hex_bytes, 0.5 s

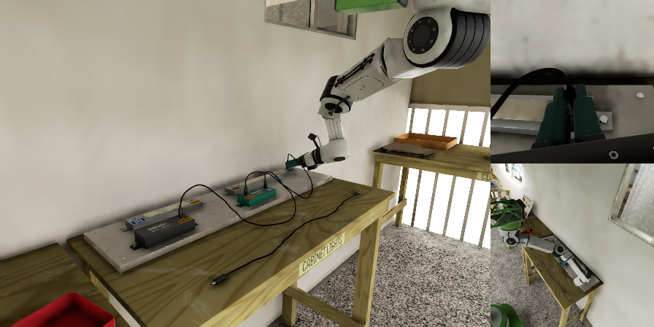R 196 355 1315, -79 37 49, 52 0 85, 11. Base. Camera 416, 0 26 97, 100 0 0

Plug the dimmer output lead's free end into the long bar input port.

7C07FC80D7FD7DB7F2FFF800800800
